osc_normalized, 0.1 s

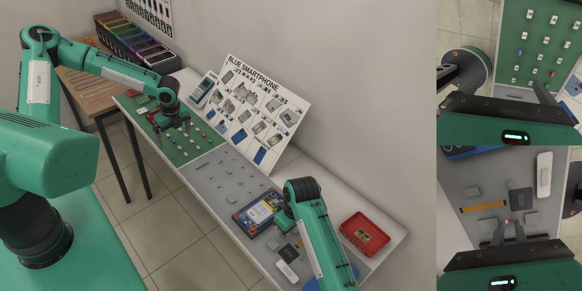R 570 -113 27, 0 1 -100, -100 -1 0, 23. L 486 388 86, 0 0 -100, 100 2 0, 110. Base. Camera 138 -329 839, 43 55 -71, 80 -61 1

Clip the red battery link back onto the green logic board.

[-0.006, -0.001, -0.031, -0.002, 0.002, 0.014, 0.59, 0.000, 0.000, 0.000, 0.000, 0.000, 0.000, -1.00, 0.000, 0.000, 0.000]
